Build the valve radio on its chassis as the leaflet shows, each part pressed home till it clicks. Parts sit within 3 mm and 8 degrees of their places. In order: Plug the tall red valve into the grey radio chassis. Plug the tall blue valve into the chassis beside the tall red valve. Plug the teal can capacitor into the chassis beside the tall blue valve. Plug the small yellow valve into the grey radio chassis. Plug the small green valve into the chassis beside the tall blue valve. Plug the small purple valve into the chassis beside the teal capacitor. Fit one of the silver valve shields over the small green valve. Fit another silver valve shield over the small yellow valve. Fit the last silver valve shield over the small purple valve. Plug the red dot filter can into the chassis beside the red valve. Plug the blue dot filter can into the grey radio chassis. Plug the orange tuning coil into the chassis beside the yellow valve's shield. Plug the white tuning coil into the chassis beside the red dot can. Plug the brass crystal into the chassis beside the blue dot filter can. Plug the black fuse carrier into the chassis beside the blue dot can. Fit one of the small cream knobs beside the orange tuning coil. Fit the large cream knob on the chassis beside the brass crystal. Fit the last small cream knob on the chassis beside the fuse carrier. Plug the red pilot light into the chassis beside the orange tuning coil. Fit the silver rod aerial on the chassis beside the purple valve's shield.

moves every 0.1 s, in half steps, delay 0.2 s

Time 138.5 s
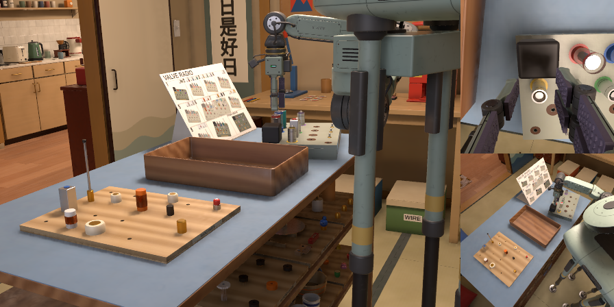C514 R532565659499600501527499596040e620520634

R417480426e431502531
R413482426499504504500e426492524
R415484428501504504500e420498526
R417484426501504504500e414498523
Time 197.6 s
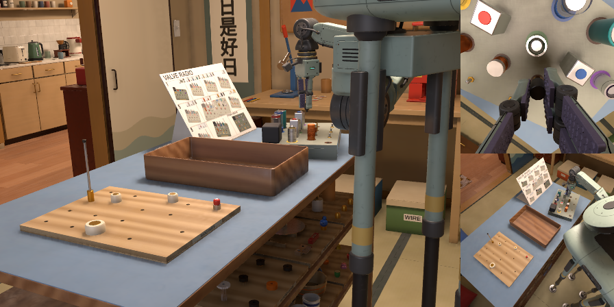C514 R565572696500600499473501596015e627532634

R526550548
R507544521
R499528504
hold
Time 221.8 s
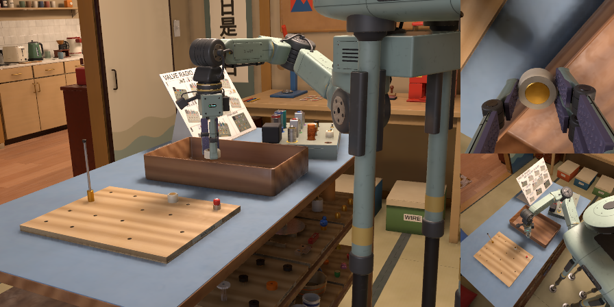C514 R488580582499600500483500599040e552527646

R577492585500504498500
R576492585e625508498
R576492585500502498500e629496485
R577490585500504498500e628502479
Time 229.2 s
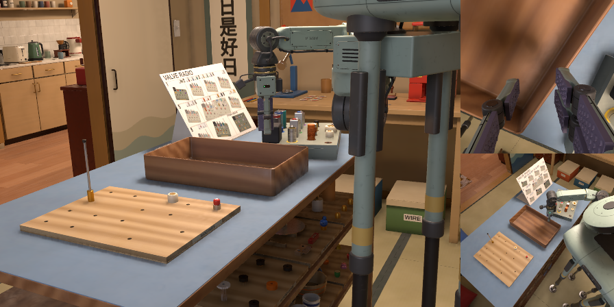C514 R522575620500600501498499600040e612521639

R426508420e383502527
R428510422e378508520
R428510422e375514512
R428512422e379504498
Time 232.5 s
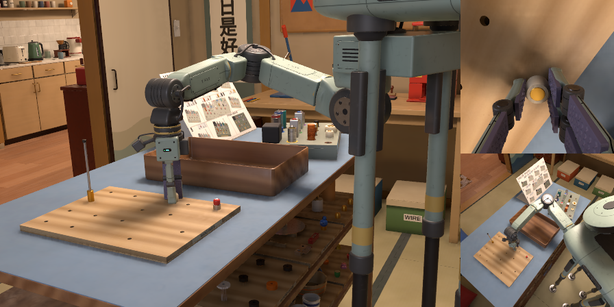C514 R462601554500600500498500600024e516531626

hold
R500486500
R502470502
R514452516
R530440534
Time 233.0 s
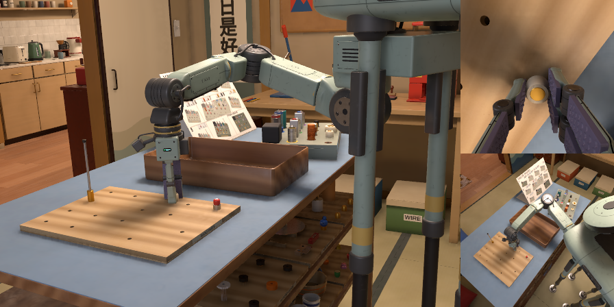C514 R461600554500600500498500600024e516530626

R547442557
R561452575
R568464584e595496559
R572472584
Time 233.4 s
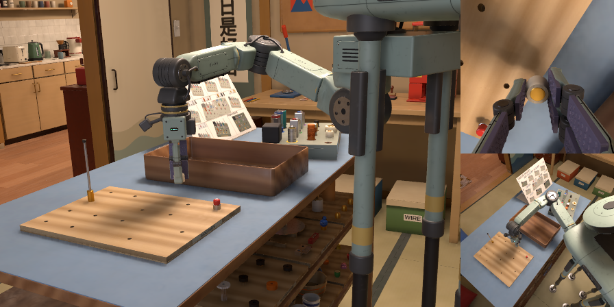C514 R467588561500600500498500600024e525524631

R572478584
R573480586
R571484586
R571486586
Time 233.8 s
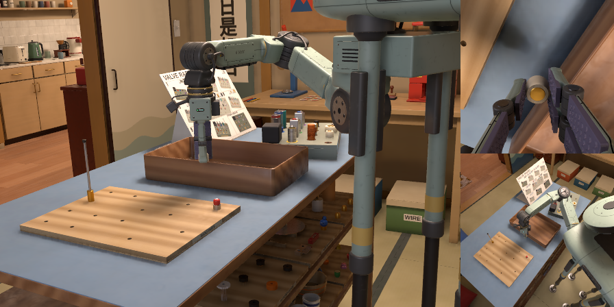C514 R482581579499600500498500600024e546524643

R573488586
R573488588
R573490590e614534509
R573490588e609530498
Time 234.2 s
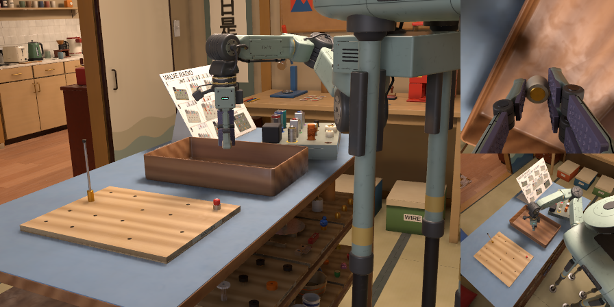C514 R497578597499600500498500600024e571527649

R573492588e617502481
R575492589e613498473
R573492586e605494466
R573494588e598490459
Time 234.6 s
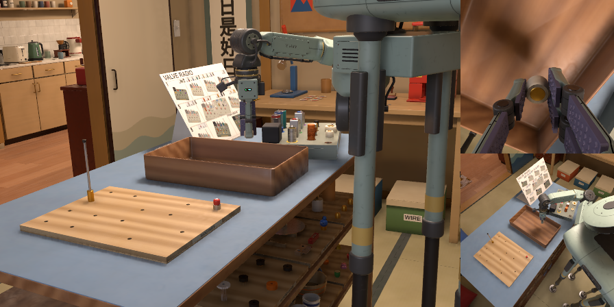C514 R513576616499600500498500600024e596531648

R571494586e586496459
R573494588e579486454
R573496588e566490456
R573494586e555500463
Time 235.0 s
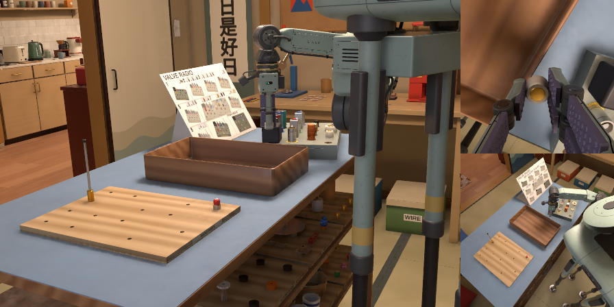C514 R528574635500600500498500600024e617531640

R573496588e550492460
R573496588e539486463
R571498586e530500474
R571498586
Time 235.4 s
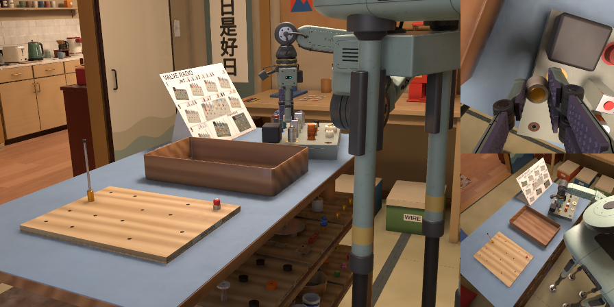C514 R544573653500600500498500600024e630529631

R571500588
R573502588e512494487
R573504588e506482489
R569504586e501492496
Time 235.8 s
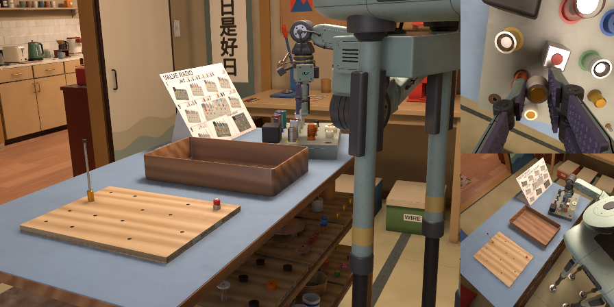C514 R559573672500600500498500600024e635531627

R569510588e497508506
R569516586
R566524581
R559536572
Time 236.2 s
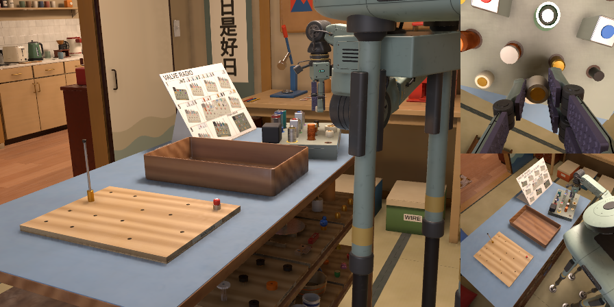C514 R575574691500600499498501600024e636530626

R536542549
R513542522
R499528506
R498510502
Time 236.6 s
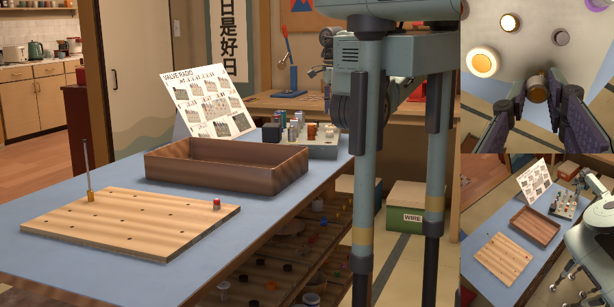C514 R587581705500600499498501600024e634534629

hold
hold
R498506500
R496512499
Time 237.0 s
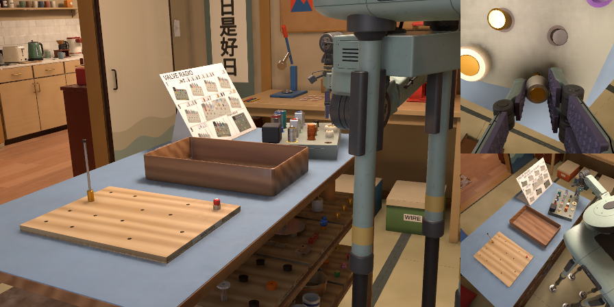C514 R588584706500600500498500600024e635536630

R498518500
R500518500
R500518500
R500518500
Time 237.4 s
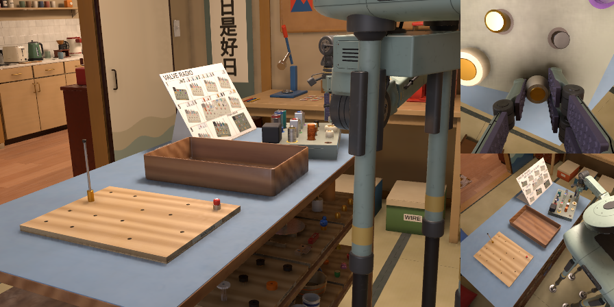C514 R587587706500600500498500600024e635537630

R500520500
R500520500
R500512500
R498510500
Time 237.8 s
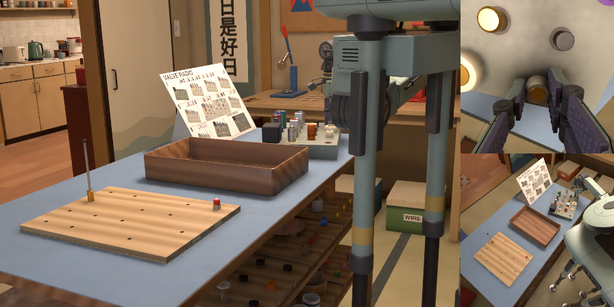C514 R587591706500600500498500600024e635539630

hold
hold
R500504502
R500500502
R500498502
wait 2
R500498502498500500515
R500498502498500500514
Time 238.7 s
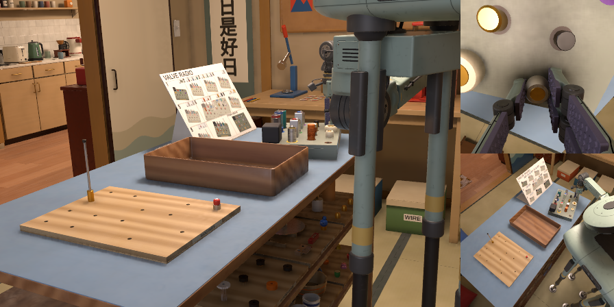C514 R587591706500600501498499600024e636539630

hold
hold
hold
hold
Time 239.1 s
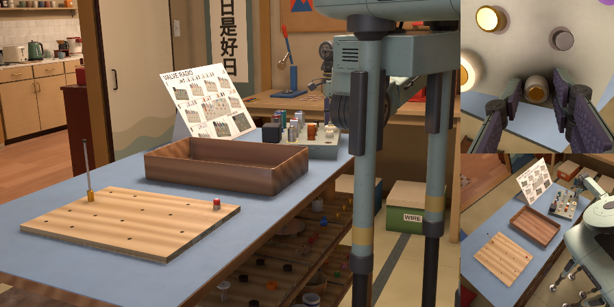C514 R587591706500600500498500600038e635539630

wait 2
R500484500
R498470498
R497464496
R493468489500500500494
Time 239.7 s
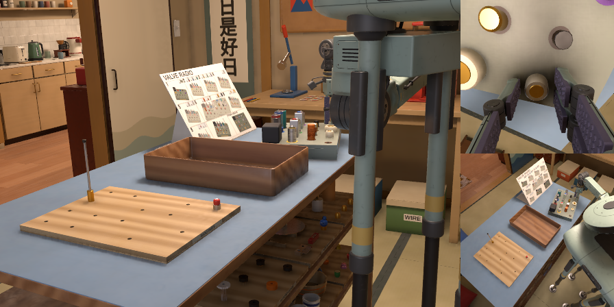C514 R587588706500600500498500600038e635539630

R487470478
R480474465
R471474448
R459476430
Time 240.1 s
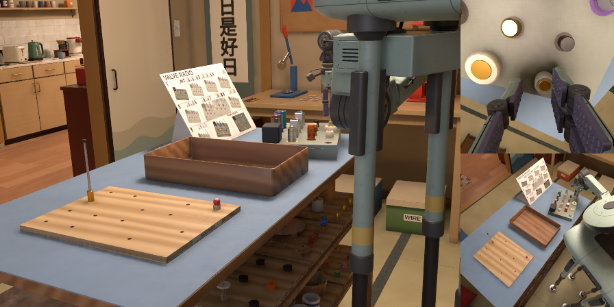C514 R585582702500600500498500600032e635535629

R451480417
R445484410
R446488408
R444492406
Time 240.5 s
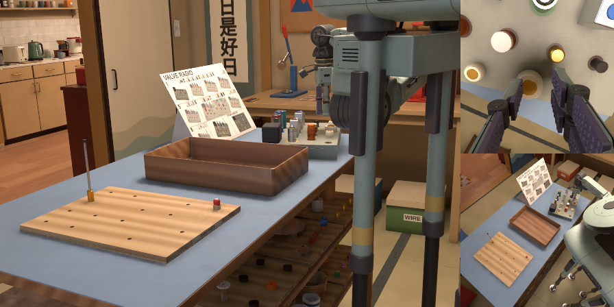C514 R576577687500600501498499600032e639531624

R444496406
R442496404
R444498406
R444500404
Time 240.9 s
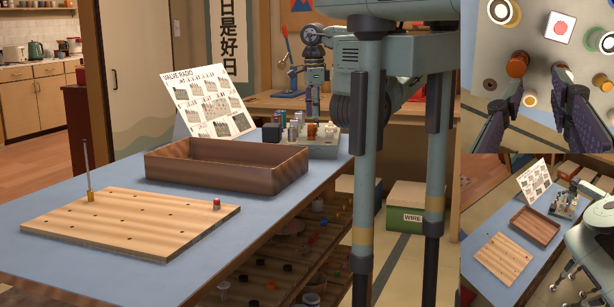C514 R564575667501600501498499600032e641528621

R442500404
R442502404
R442504406
R442504406e468494530
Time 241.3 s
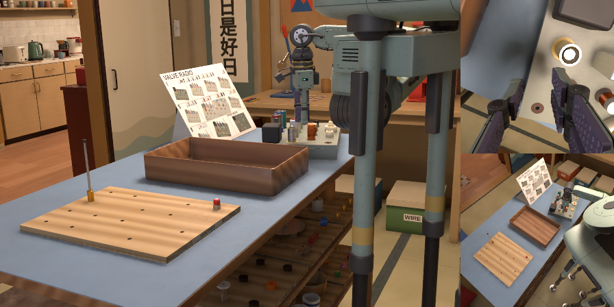C514 R553575647501600501498499600032e639524621

R444504408e460506541
R444504406e450500544
R442504406e437504552
R442504404e422500554
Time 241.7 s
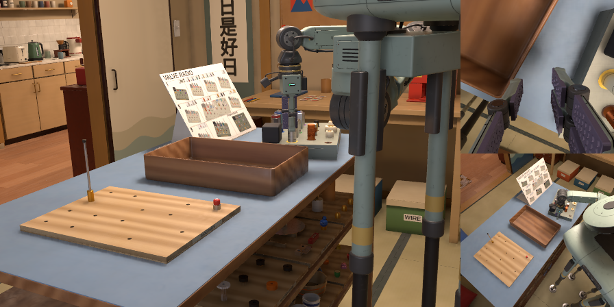C514 R541576627501600501498499600032e632521626

R444506406e409506559
R444506406e398496551
R442508406e383498549
R442508406e367506545
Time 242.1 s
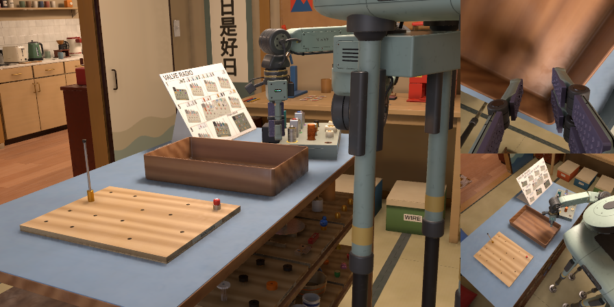C514 R529577607501600500498500600032e616521637

R442508404e356508535
R442508404e347510524
R444508408e345514510
R442510404e345510494
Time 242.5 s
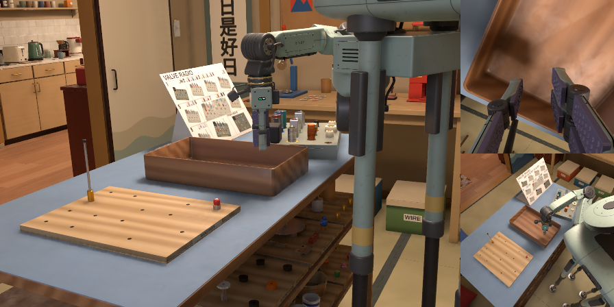C514 R517579587501600500498500600032e588520646

R444512408e354512479
R446510408e359510465
R444514408e369504452
R444516406500500502500e370518444
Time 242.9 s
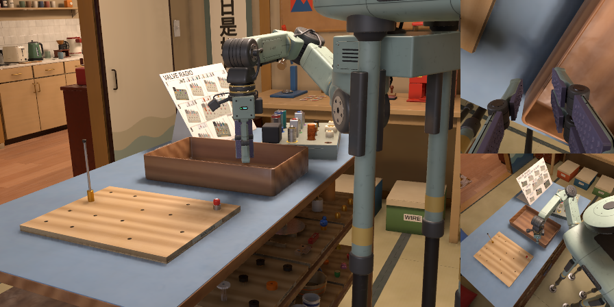C514 R505581567501600500498500600032e555522645

R446520408e383520440
R447524410e398510434
R457528430
R470528454
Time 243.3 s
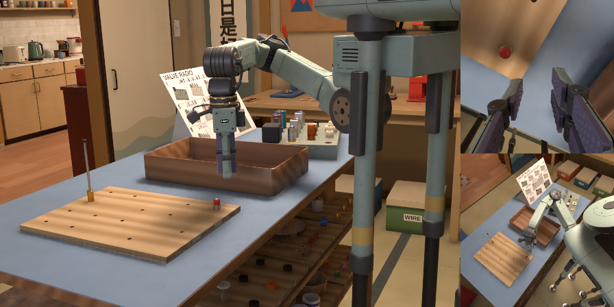C514 R494585547501600501498499600032e527525633

R485528478
R495526491
R498516498
hold
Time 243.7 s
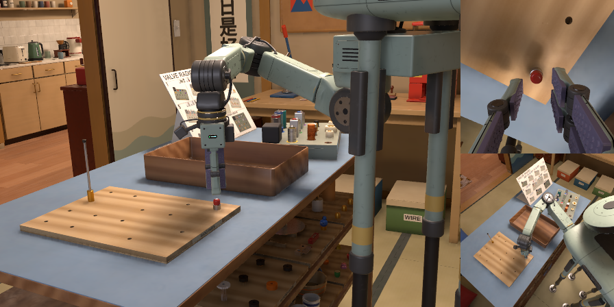C514 R489591538500600501498499600032e516526624

hold
hold
R502520502
R502542500500500500493
R502544500
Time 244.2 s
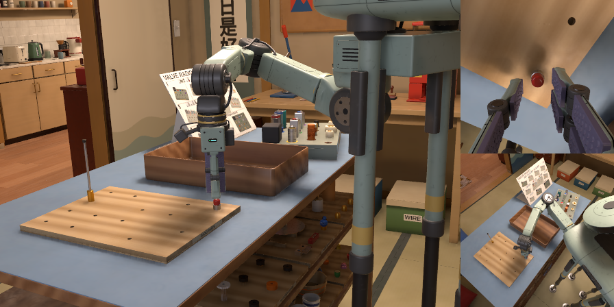C514 R488592538500600500498500600032e515526624

R500528500
R500514500
hold
hold
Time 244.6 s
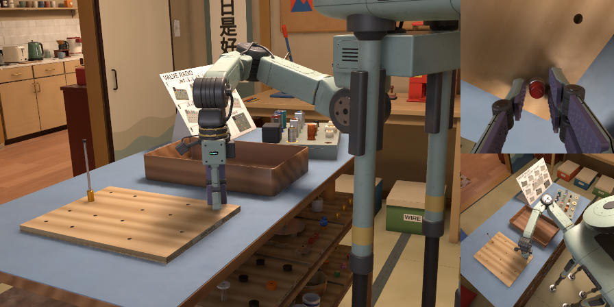C514 R489600538500600500498500600025e514530624

R500500500500500500475
hold
hold
hold
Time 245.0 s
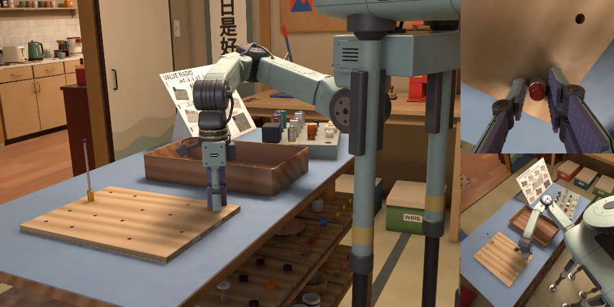C514 R489600538500600500498500600024e514530624

hold
hold
hold
hold
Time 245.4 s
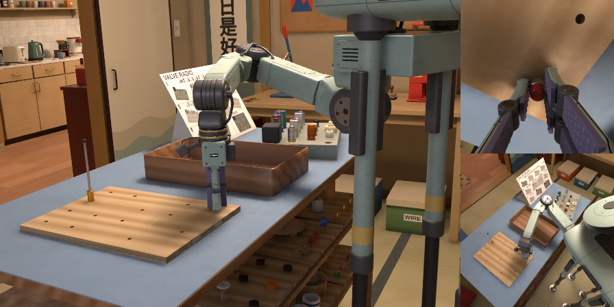C514 R489600538500600500498500600016e514530624

R500474500
R501448504
R505436521
R511438542
R519450567e564496551
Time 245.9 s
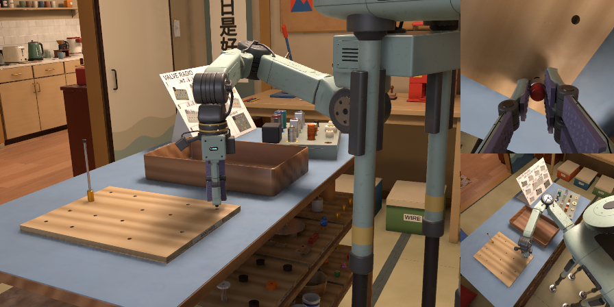C514 R489595538500600500498500600016e515527624

R529460587e582506563
R535470598e596514567
R539476602e604518564
R543482603e609522557
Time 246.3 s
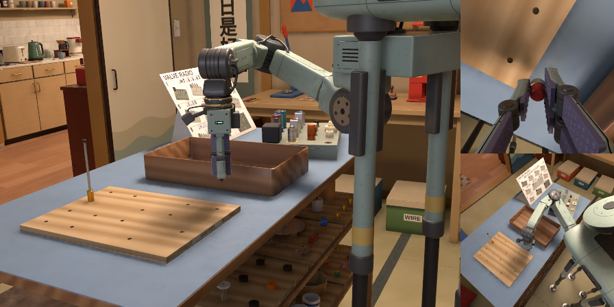C514 R493584551499600500498500600016e529526634

R547486601e612528549
R551488602e616534542
R551488600e627516529
R554490596e637498514
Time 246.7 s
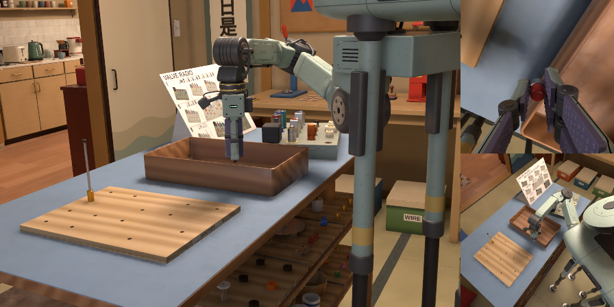C514 R502579572499600499498501600016e552530647

R558492592e641492501
R563494591e643494489
R565494591e645484473
R567494586e632496465
